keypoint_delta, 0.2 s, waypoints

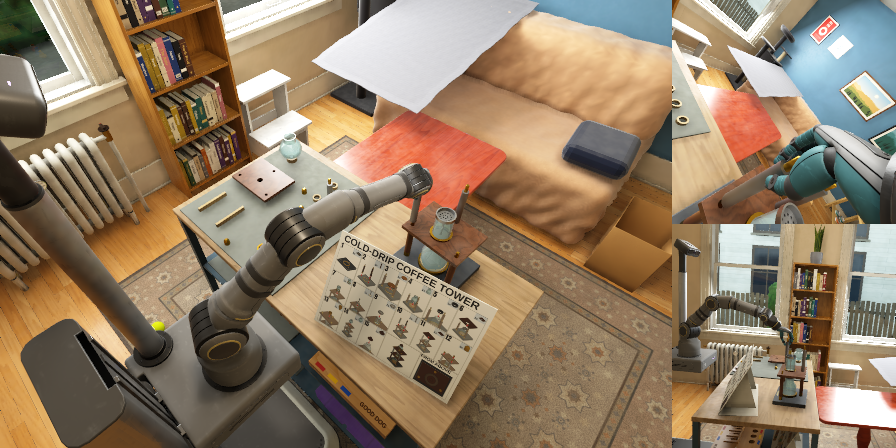R 216 756 771, 11 98 16, 42 -20 89, 13, tips 14 26 105, 18 52 105, 3 51 105. Base. Camera 1063, -1 75 66, 100 1 0

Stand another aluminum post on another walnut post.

R500503501505498510495503487t500515495i500492497m500494497 B500500500
